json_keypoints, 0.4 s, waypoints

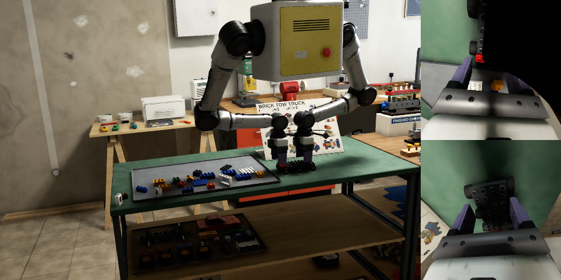R 146 -147 879, 0 0 -100, -98 19 0, 68. L 170 -28 884, 0 0 -100, -98 21 0, 68. Camera -1247 892 1436, 89 -37 -26, -40 -92 -6
{"right": {"points": [146.6, -146.8, 999.1, 189.6, -155.2, 879.1, 103.3, -138.2, 879.2]}, "left": {"points": [170.6, -27.0, 1004.5, 127.1, -18.3, 884.6, 213.3, -36.7, 884.4]}}

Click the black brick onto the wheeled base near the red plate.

{"right": {"points": [143.5, -255.8, 1031.6, 191.0, -265.0, 911.5, 95.9, -246.6, 911.6]}, "left": {"points": [215.3, 74.6, 1016.8, 174.6, 91.5, 896.8, 255.4, 56.3, 896.8]}}
